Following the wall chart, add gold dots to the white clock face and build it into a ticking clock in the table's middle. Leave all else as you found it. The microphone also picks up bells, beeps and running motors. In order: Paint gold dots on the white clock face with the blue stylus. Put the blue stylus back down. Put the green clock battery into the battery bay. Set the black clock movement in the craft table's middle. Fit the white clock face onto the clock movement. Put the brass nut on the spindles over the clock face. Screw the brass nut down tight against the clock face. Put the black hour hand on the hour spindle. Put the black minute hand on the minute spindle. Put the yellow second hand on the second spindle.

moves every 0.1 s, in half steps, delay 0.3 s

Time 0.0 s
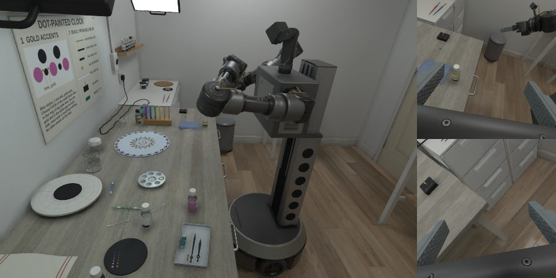C528 R547629702432564536557515581110e644545678 L528580573494544590600496509110e507564457

hold
R500496500 L500496500
R500488500e500488500 L500488500e500488500
R500476500e500478500 L500476500e500476500
R500464500e501466502 L500464500e500466500
R502454499e500454500 L502456499e500456500
R502444499e497442497 L500444500e502446499
R500444500e499442496 L500444500e502444499
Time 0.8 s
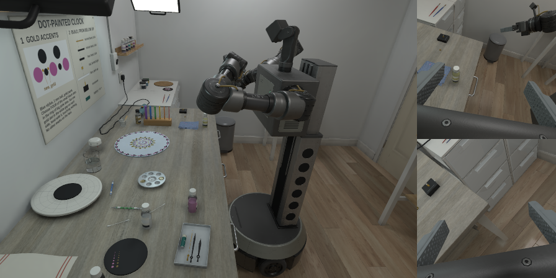C528 R547626702432564536557515581110e644543678 L528576573494544590600496509110e507562457

R500448500e499448498 L500448500e502448499
R500454500e500456500 L502454499e500456500
R500456500e500456500 L500456500e500458500
R500458500e500458500 L500458500e500458500
R500456500e500456500 L500456500e500456500
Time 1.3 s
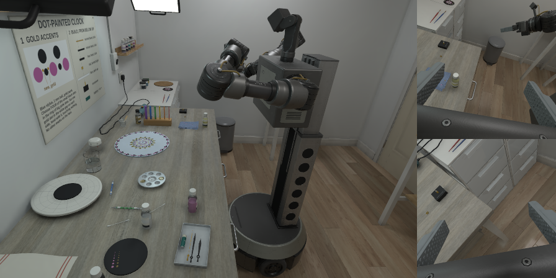C528 R547613702432564536557515581110e644529677 L528563573494544590600496509110e507549456

R500458500e501460502 L502458499e500458500
R500456500e501458502 L500456500e500458500
R502456499e500456500 L500456500e500456500
R500454500e500454500 L500454500e500456500
R500454500e500454500 L502454499e500454500
